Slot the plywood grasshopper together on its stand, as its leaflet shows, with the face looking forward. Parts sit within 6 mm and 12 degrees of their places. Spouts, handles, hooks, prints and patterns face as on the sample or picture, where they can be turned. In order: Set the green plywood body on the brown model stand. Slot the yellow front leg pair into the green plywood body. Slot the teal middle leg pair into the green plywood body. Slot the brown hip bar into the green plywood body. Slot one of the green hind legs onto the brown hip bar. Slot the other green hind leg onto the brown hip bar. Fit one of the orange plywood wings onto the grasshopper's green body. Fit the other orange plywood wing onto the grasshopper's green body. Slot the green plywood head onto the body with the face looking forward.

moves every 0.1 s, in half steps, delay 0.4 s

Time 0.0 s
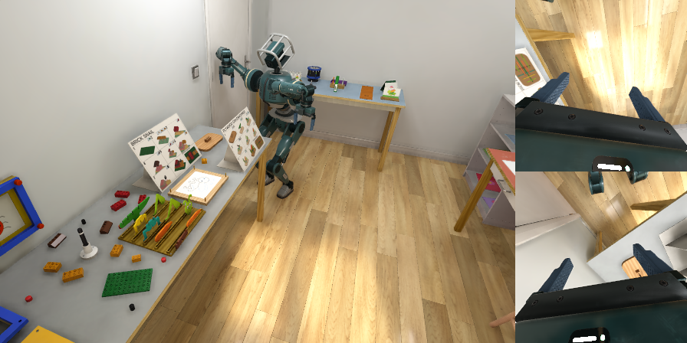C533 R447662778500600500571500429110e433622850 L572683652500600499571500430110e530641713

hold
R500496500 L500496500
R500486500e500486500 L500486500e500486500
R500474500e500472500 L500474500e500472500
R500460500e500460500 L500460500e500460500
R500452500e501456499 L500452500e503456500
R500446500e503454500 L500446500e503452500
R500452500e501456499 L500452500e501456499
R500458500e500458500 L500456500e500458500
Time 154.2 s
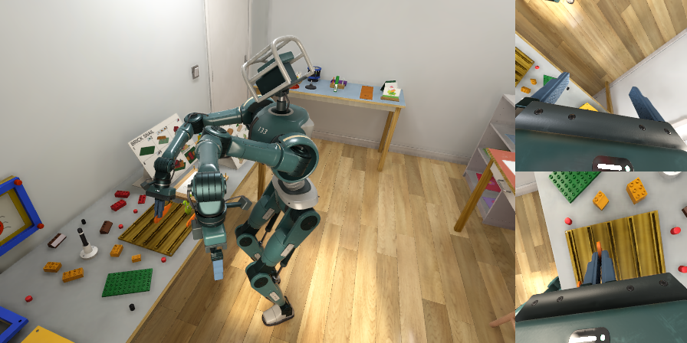C533 R402709478487591461405500532005e428644570 L475645371500600500527500404110e469604445

R504482621511500495500
R503482619509502496500
R503484619509502496500
R501484620509500496500
R501482620511500495500e540480582 Le500500500
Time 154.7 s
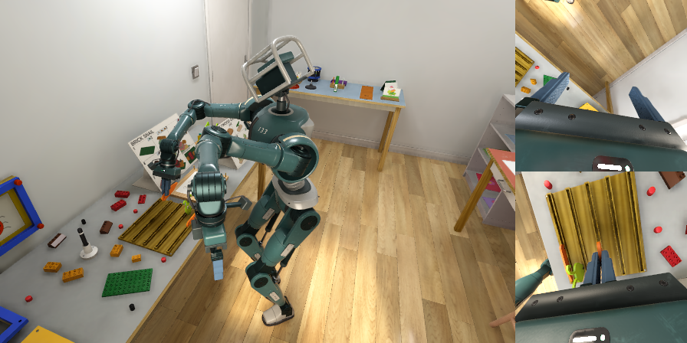C533 R402703508489594469405500532005e428637595 L475645371500600500527500404110e469604445

R501482620512502496500
R503482616510502497500
R504482618509502496500
R503480619509502496500
R501482620509500496500
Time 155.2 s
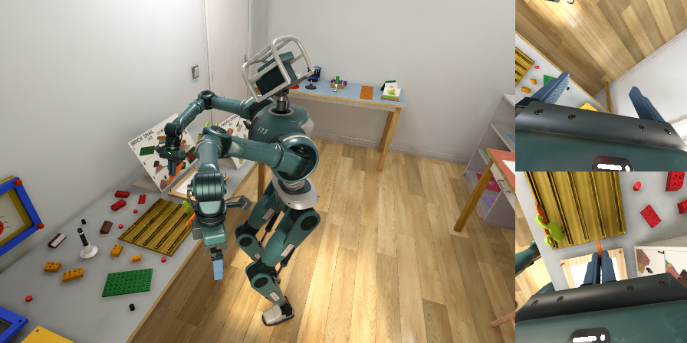C533 R403698539492597476406500534005e436633619 L475645371500600500527500404110e469604445

R502482618509500496500
R502480618512502496500
R502480618512502496500
R502482618510502497500
R503482619509502496500
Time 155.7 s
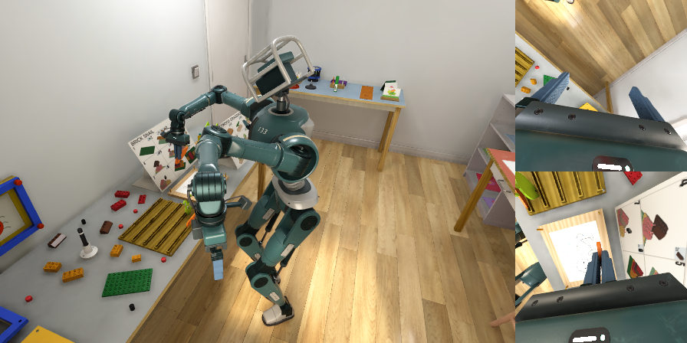C533 R403693570495599484406500535005e451632637 L475645371500600500527500404110e469604445

R503480619509502496500
R502480618509502496500
R502480618510500497500
R504482618512500496500
R503480619512502496500
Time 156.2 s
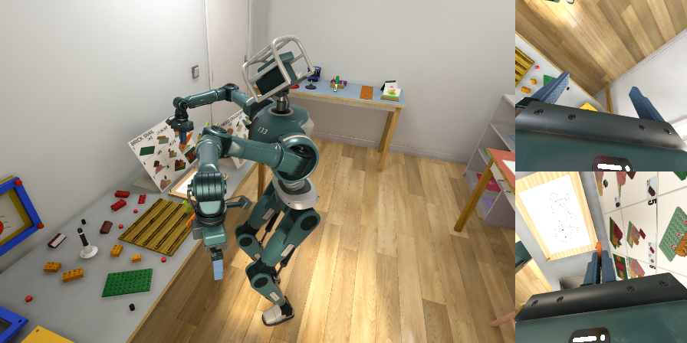C533 R404688601498600493407500536005e466632648 L475645371500600500527500404110e469604445

R502480618509502496500
R502484618509502496500
R503488616509502496500
R504492604510502497500
R502496588509500499500
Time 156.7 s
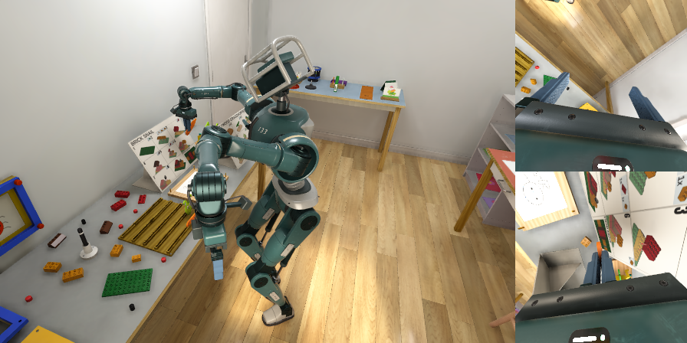C533 R405683632501600502407500537005e476633653 L475645371500600500527500404110e469604445

R500502564506500498500
R499504540
R500502520503500500500
hold
R500500500
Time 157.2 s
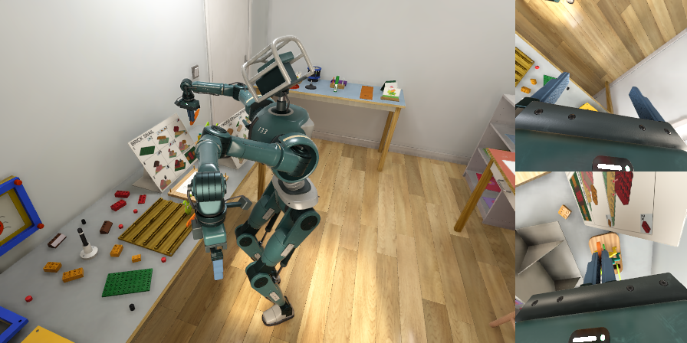C533 R405680659504600508408500538005e478633654 L475645371500600500527500404110e469604445

hold
hold
hold
B498498500
B493492500
B486483500
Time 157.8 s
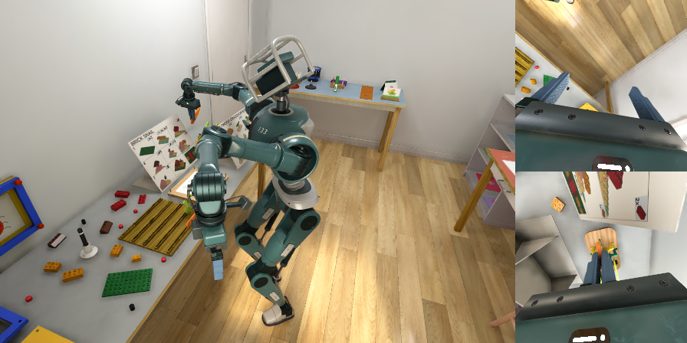C533 R405681663504599510408500538005e478633654 L475645371500600500527500404110e469604445

B480475499
B476470499
B475469499
B476471500
B480477500
B486484500
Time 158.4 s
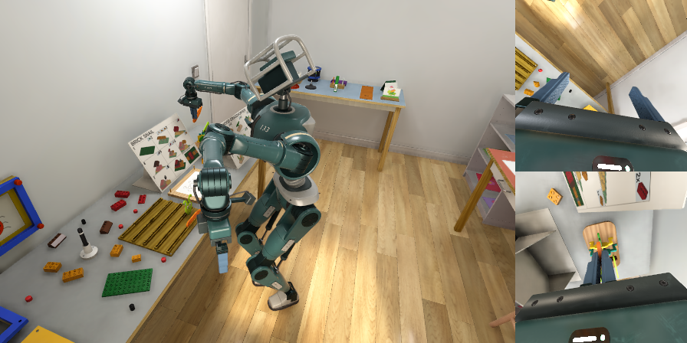C533 R408681670504599510408500538005e481633661 L478646378500600500527500404110e472604452

hold
hold
R498498497502500499500
hold
hold
